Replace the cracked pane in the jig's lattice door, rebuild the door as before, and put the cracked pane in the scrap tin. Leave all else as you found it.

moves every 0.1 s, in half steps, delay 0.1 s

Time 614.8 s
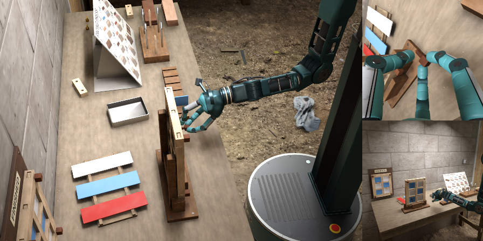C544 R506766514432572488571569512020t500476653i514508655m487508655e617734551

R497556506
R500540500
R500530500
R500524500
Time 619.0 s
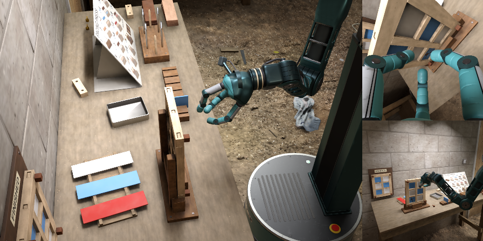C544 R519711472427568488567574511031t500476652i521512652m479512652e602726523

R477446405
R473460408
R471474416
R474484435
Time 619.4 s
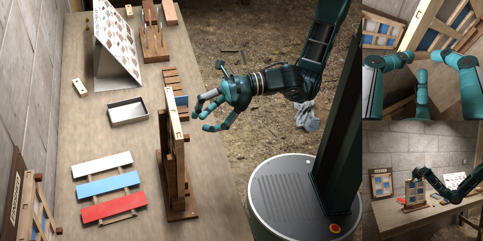C544 R515703455427567489566574511031t500476652i521512652m479512652e596718510

R481490454
R490494476
hold
hold
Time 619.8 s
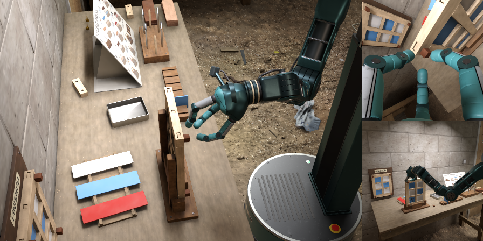C544 R511701446427567488566574511031t500476652i521512652m479512652e593712503

hold
hold
hold
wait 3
R494508499
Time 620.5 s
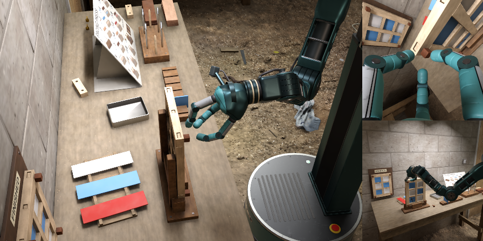C544 R511701446426567488566574511031t500476652i521512652m479512652e593712503

R484516499
R478520498
R478520496500498500500
R480516497
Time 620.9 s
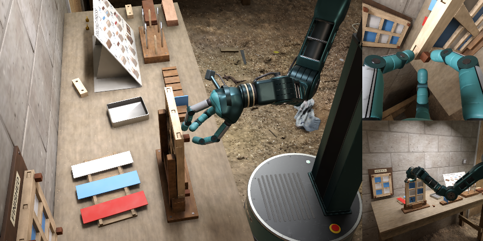C544 R508704446427567488566574511031t500476652i521512652m479512652e592712504

R484514497
hold
R498502500
hold
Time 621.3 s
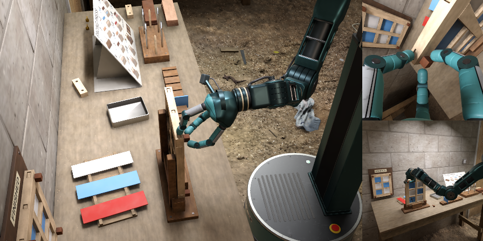C544 R505706446427567487566574512031t500476652i521512652m479512652e591712504

hold
Ri492495500m509495500
Ri491495500
Ri490494499m510494499
Ri489493497m512493497
Ri488493497m512493497
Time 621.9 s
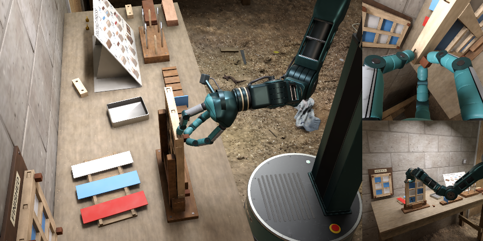C544 R505706446427567487566574512022t500476652i515508653m485508653e591712504

Ri487493496m513492495
hold
Ri487492494
hold
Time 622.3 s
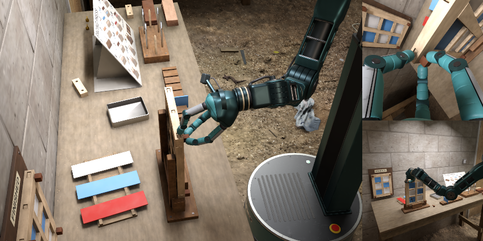C544 R506706446427567487566575512021t500476652i514508655m486508655e591712504

hold
R506502501
R514502502
R520502503
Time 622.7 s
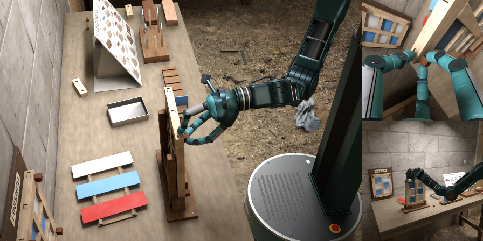C544 R507706446427567487566575512021t500476652i514508655m486508655e592712505

R522502504
R522504504
R520504503
R518504503
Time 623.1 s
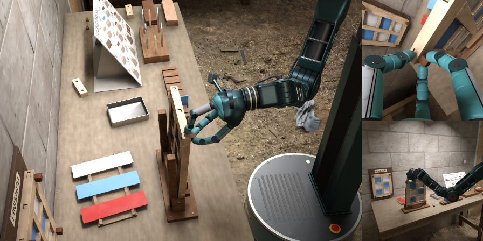C544 R511707447426567487566575512021t500476652i514508655m486508655e594714505

R516504503
R516504503
R518504503
R520504503
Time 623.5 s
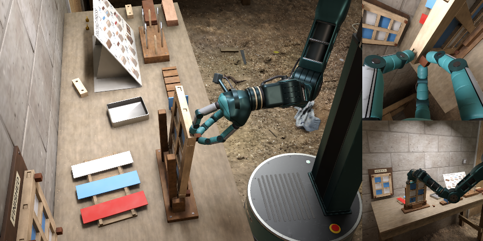C544 R515707447426567487566575512020t500476652i514508655m486508655e596716506

R522502504
R526502504
R529506507
R534514514
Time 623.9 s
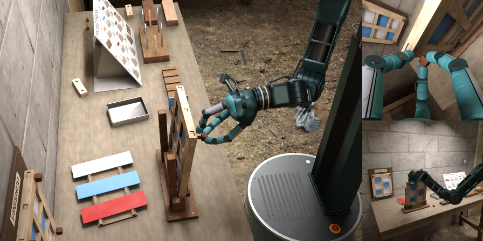C544 R520708448427567487566575512021t500476652i514508655m486508655e599718508

R535526524500500498500
R530548541
R523570555501500496500
R518584564
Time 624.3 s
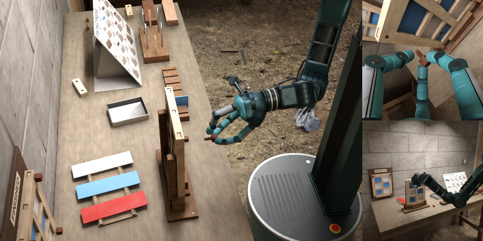C544 R526718456428568487567574512021t500476652i514508655m486508655e605724517

R514588565501502496500
R512588565501502496500
R512590565501500496500
R514588565501500496500
